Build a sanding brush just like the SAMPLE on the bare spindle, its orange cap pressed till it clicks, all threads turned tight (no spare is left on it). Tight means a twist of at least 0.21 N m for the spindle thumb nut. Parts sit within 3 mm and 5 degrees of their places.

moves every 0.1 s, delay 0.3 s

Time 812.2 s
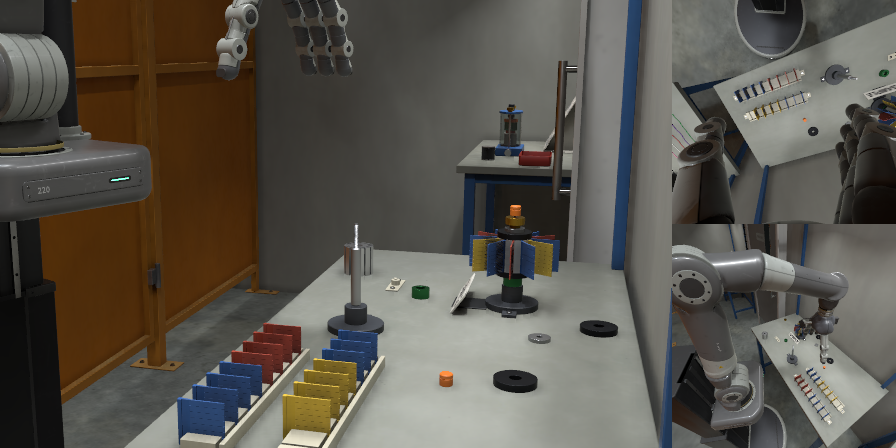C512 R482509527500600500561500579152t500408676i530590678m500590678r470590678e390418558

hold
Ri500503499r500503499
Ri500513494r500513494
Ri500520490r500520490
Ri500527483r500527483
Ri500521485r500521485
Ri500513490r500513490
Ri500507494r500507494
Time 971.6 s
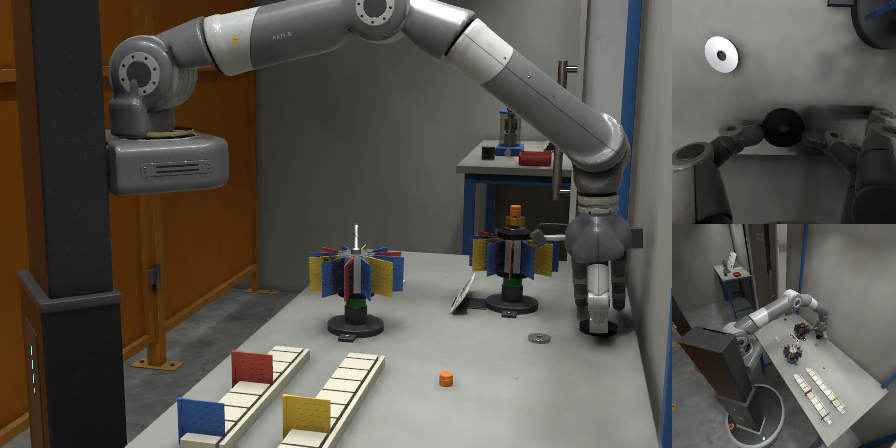C512 R602611578506600498529500596047t500463660i530614666m500533661r470609668e515490598

R500494500t500511496i500492505m500483494r500497502
R500490500i500492505m500483493r500497502
R499487500t500512495i500493504m500482493r500497502
R499476500i500494503m500481492r500497502
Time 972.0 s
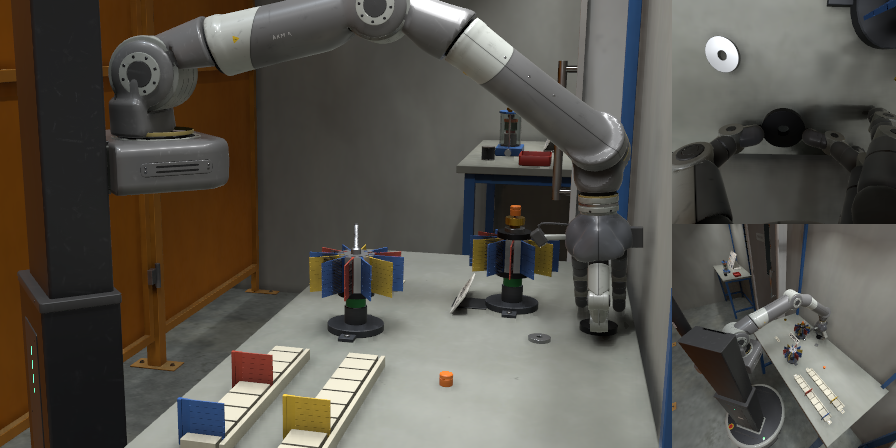C512 R602610578506600498529500596047t500463660i530611667m500533661r470605671e515490598

R499466500500499500500t500513495i500495503m500480492r500497502
R497456500500498500500
R494450500500497500500t500514494i500496502m500479491r500497502
R491448500500497500500t500515494i500496502m500478491r500496501
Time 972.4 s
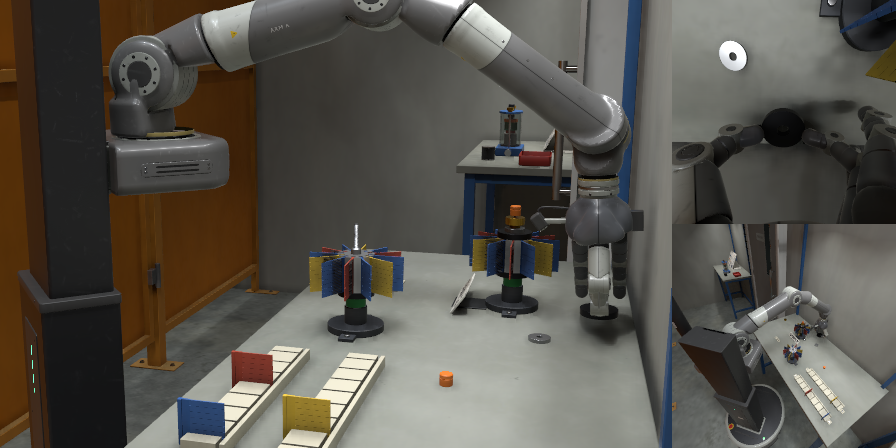C512 R602602578507600498529500596047t500463660i530602672m500533661r470602673e514485599

R487448501500497501500
R483449501500498501500i500497501m500478490r500497501
R480451500500498501500
R476453500500497501500
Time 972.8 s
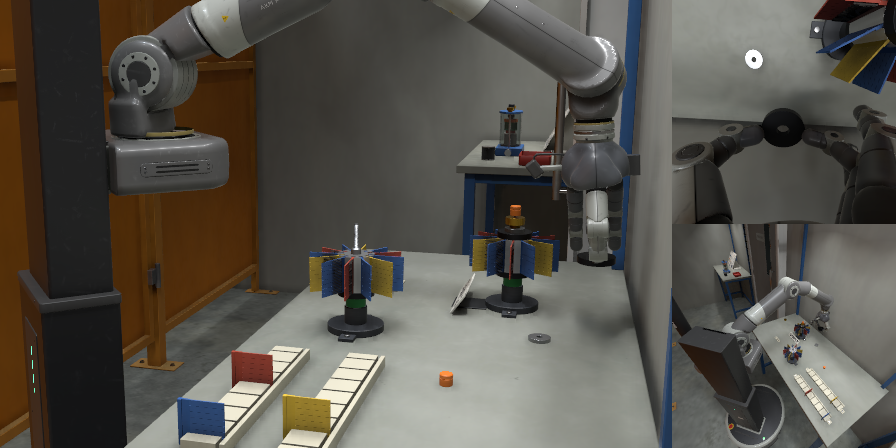C512 R599580579508600498524500597047t500463660i530598675m500533661r470597675e508470599

R472455500500497501500
R468457501500498501500
R465460501500498501500
R462463501500497501500
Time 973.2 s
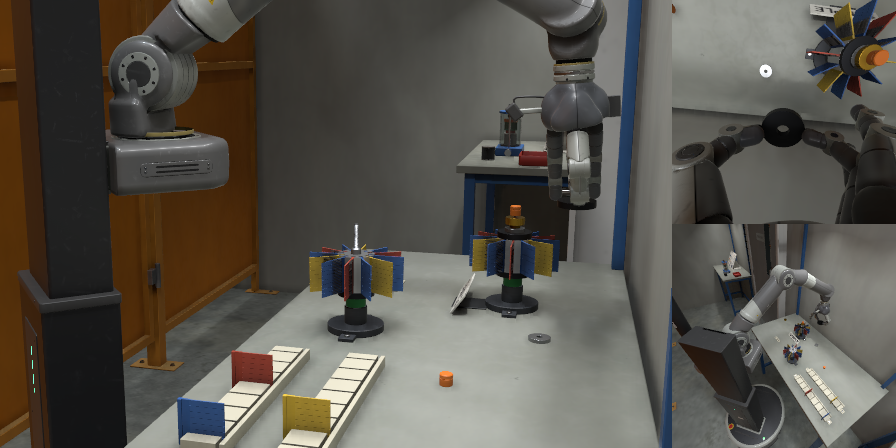C512 R590558579508600498520500598047t500463661i530595676m500533661r470596676e497454600

R459466501501497502500
R456470501501497502500
R454473501500497501500
R452475501500498501500
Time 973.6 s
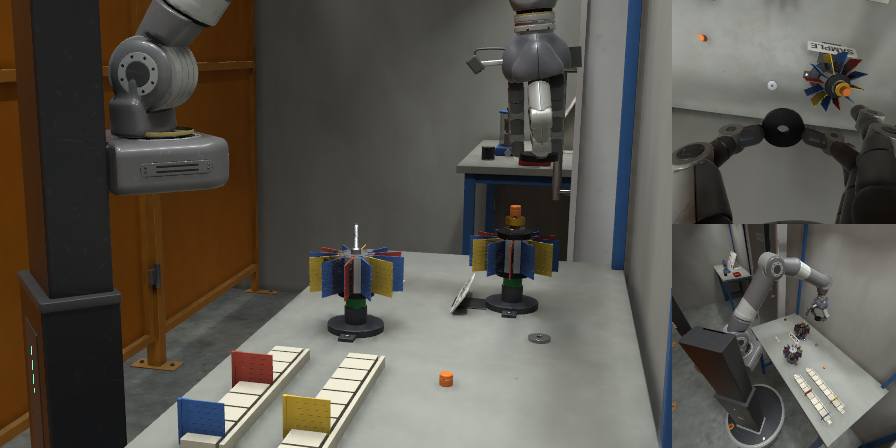C512 R574541579508600499516500599047t500463661i530595676m500533661r470595676e481438602

R451478502500498502500
R450484502500497502500
R449490501500497501500
R448500501500498501500
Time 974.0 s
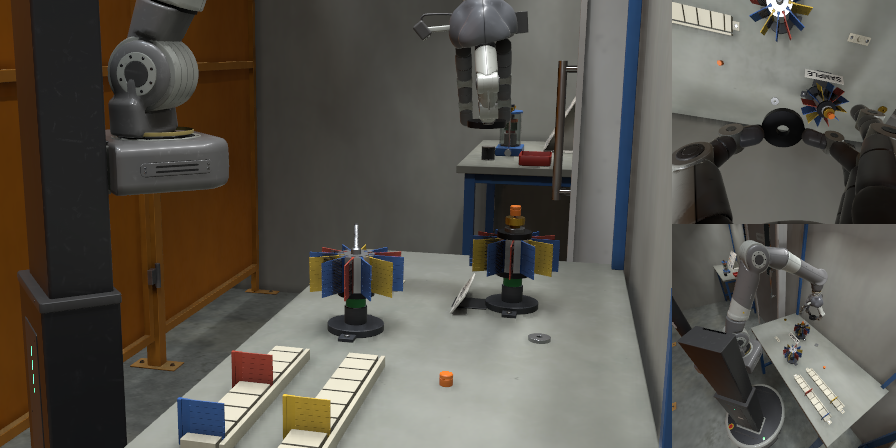C512 R553529580508600499512500599047t500463661i530595676m500533661r470595676e461426605

R449511501500498501500
R457525501500497502500
R465536501501497502500
R475544501501497501500
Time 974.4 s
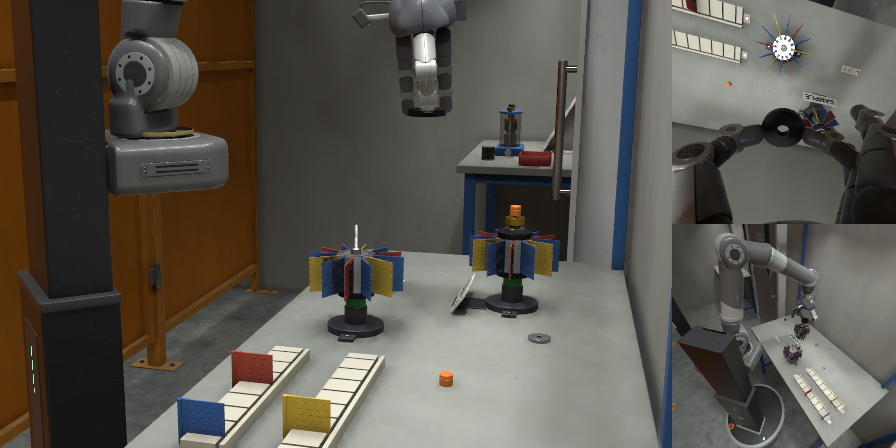C512 R530527581508600499508500600047t500463661i530595676m500533661r470595676e441420610

R483548501500498500500
R490547500500498500500
R494543500500498500500
R497533500500498500500
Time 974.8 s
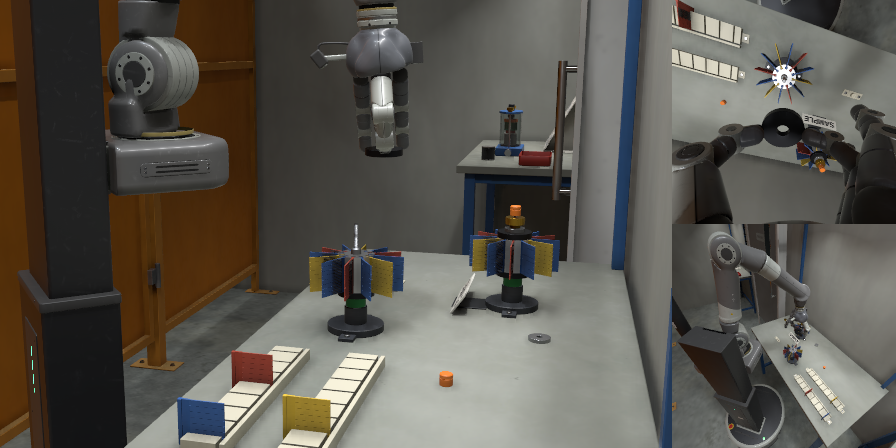C512 R516544581507600500503500600047t500463661i530595676m500533661r470595676e435419611

R499521500
R500509500
hold
R499500500
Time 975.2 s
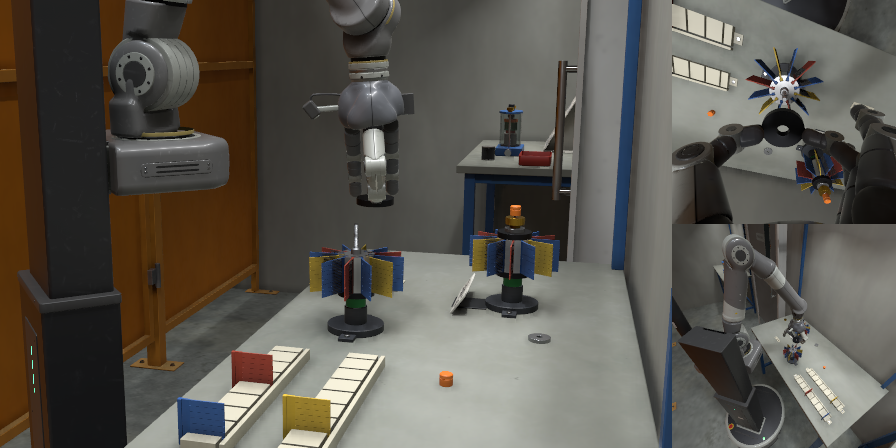C512 R514561581507600501500499600047t500463661i530595676m500533661r470595676e445421607

hold
R498500500
R490504500499500500500
R481508500
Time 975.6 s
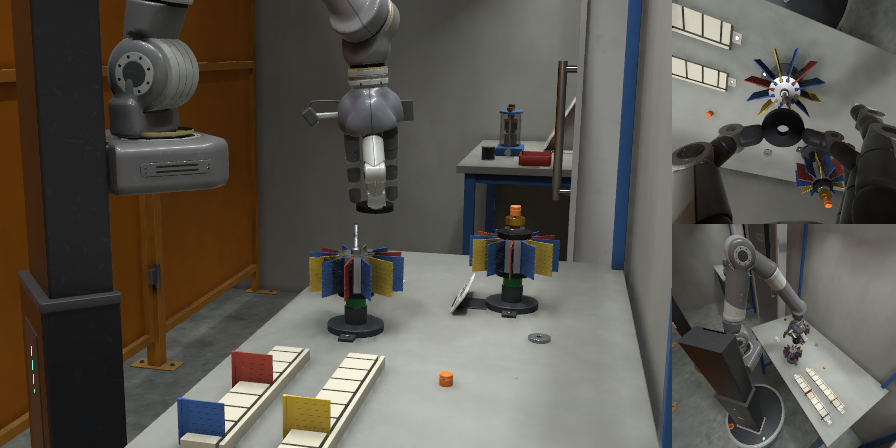C512 R514563581507600500500500600047t500463661i530595676m500533661r470595676e447421607

R483509501
R489510500499500501500
R495517500
R499523501
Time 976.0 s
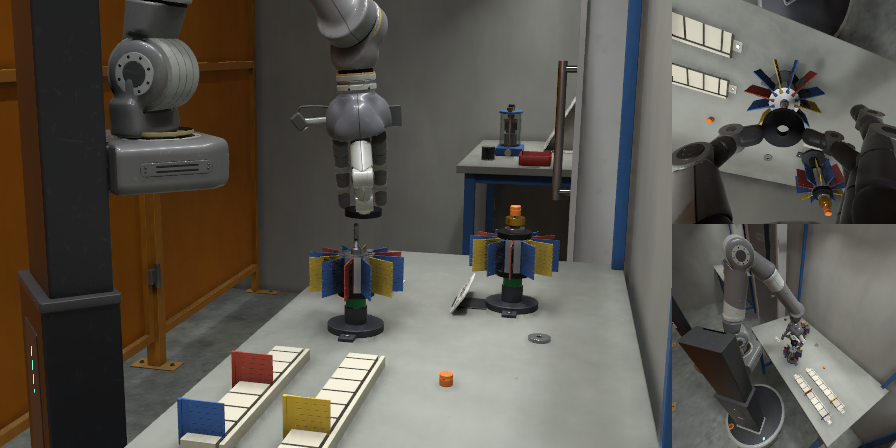C512 R508565581507600500500500600047t500463661i530595676m500533661r470595676e445421607

R500523501
R500520500
R500516500
R500512500t500512495i500499500m500483494r500499500
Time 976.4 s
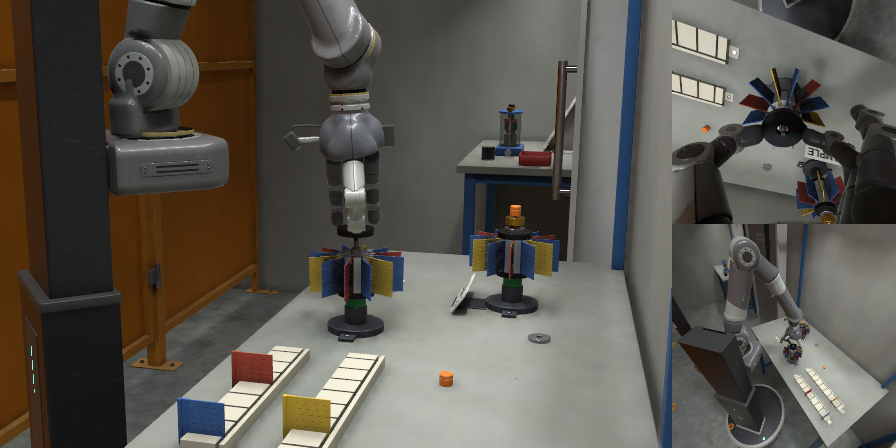C512 R507574581506600499500501600047t500463661i530595676m500533661r470595676e450422605

Rt500504498i500499500m500494498r500499500
R500499500t500499501i500501500m500501500r500501500
R500496500t500497504i500501500m500502500r500501500
R500494499t500497505m500504501
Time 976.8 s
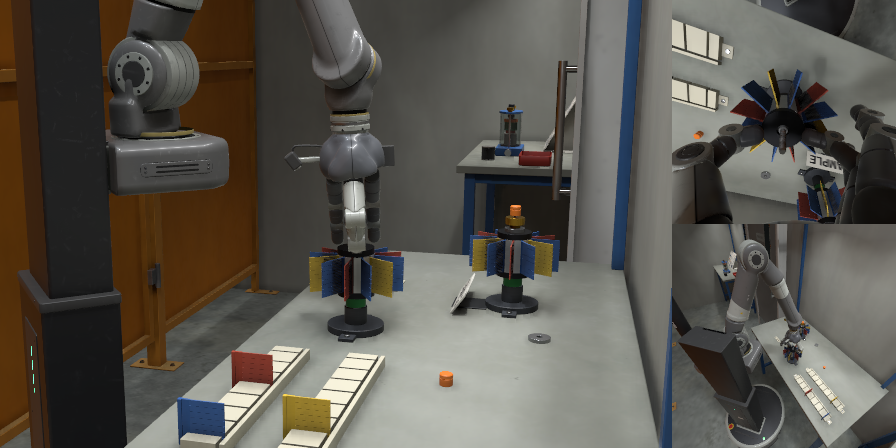C512 R507580581506600499500501600047t500463660i530595676m500533661r470595676e458425602

R500494499t500497506i500509495m500507507r500509495
R500495500t500498502i500517491r500518490
R500497500i500517490m500503504r500520488
R500499500t500499499i500515490r500518488
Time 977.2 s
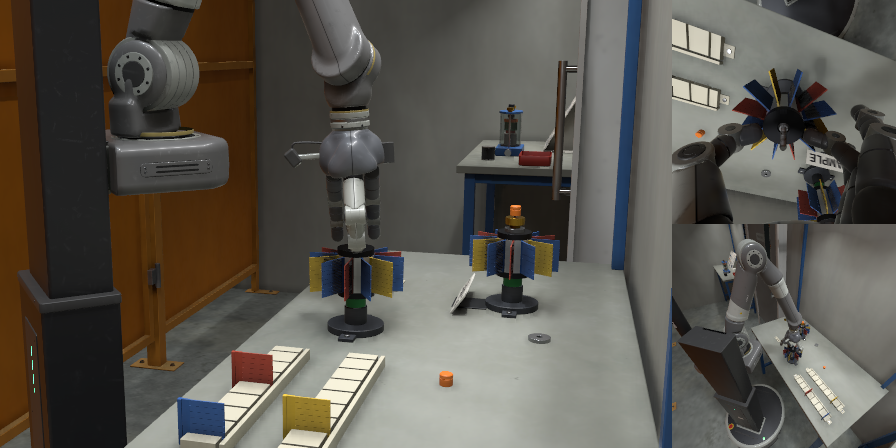C512 R507578581506600499500501600052t500460664i530596676m500536662r470596676e456425603

Rt500500499i500513490m500499500r500512491
R500500501i500510492r500507494
R500497501t500503496i500506495m500495493r500503497
R500485500500502500500t500512492m500488492
